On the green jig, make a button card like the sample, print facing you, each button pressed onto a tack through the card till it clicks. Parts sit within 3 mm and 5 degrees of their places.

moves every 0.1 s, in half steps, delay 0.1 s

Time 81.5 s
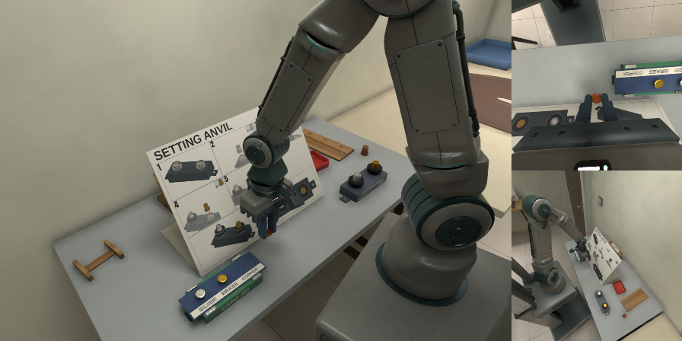C536 R502642388501600500424501435019e542508364

R441506443
R454506455
R471508472
R484510487
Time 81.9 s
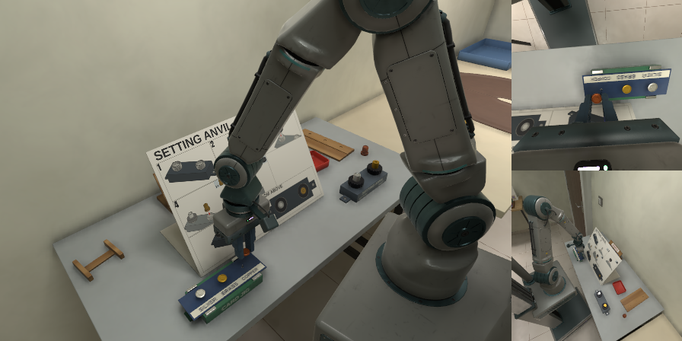C536 R491643377500600500424500435019e535510359

R496508496
R499502499
hold
hold
hold
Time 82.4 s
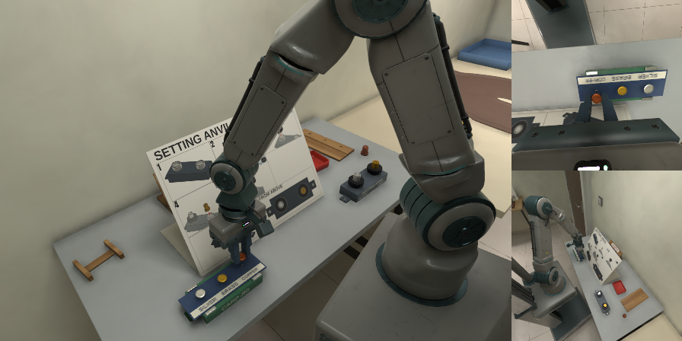C536 R489645376500600500424500435019e533512358

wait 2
R501514501
R501526501
R500528500
R500520500
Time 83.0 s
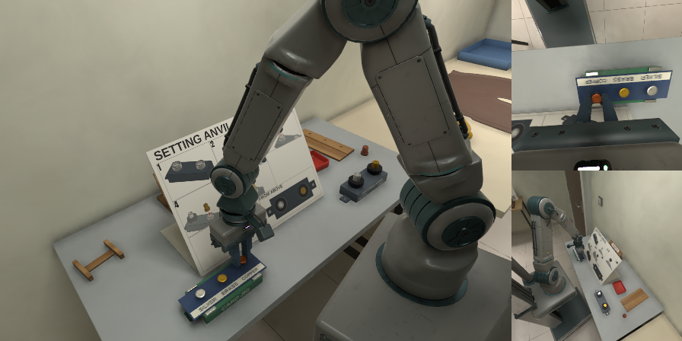C536 R489648376500600500424500435019e531513359

R501516499
R500514500
R500514500
R500514500
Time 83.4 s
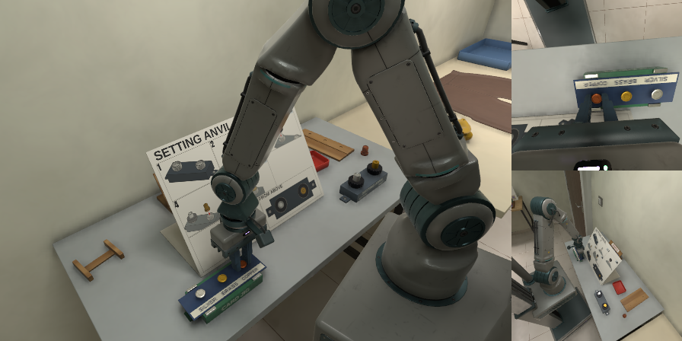C536 R490651376500600500424500435019e528515359

hold
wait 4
R500504500
R500498500
R500496500
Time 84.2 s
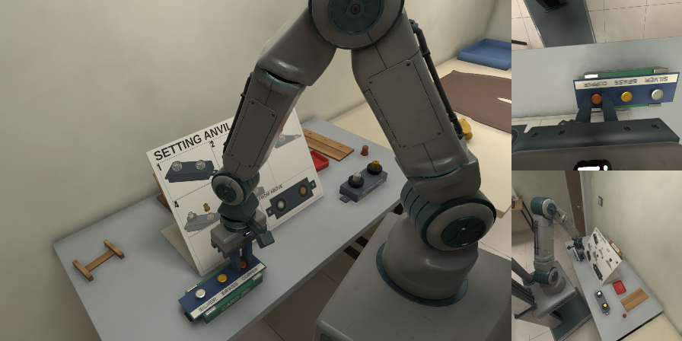C536 R490651376500600500424500435019e527515359

hold
hold
hold
hold
hold
